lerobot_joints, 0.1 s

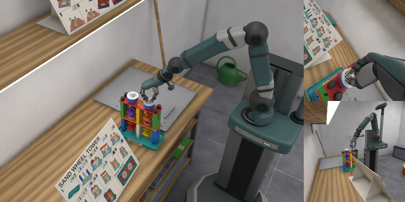R joints 64 11 118 14 -1, 298 -456 298, -1 0 -100, 45 -89 0, 13, tips 16 32 124, 22 61 125, 4 60 126. Torso joints 674. Base. Camera 1272 234 1332, -62 -43 -66, -59 81 3
{"j1.pos": 64.0, "j2.pos": 11.4, "j3.pos": 118.0, "j4.pos": 13.7, "j5.pos": -1.3, "grip.pos": 14, "thumb_x.pos": 15.6, "thumb_y.pos": 32.1, "thumb_z.pos": 124.4, "index_x.pos": 21.6, "index_y.pos": 60.8, "index_z.pos": 125.1, "middle_x.pos": 4.2, "middle_y.pos": 59.7, "middle_z.pos": 125.8, "t1.pos": 674.1, "forward.pos": 0.0, "left.pos": 0.0, "turn_left.pos": 0.0}

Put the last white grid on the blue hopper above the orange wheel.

{"j1.pos": 64.1, "j2.pos": 11.4, "j3.pos": 118.0, "j4.pos": 13.7, "j5.pos": -1.3, "grip.pos": 17, "thumb_x.pos": 15.7, "thumb_y.pos": 31.6, "thumb_z.pos": 124.4, "index_x.pos": 21.6, "index_y.pos": 61.3, "index_z.pos": 125.1, "middle_x.pos": 4.2, "middle_y.pos": 63.5, "middle_z.pos": 125.8, "t1.pos": 674.1, "forward.pos": 0.2, "left.pos": 0.0, "turn_left.pos": 0.0}
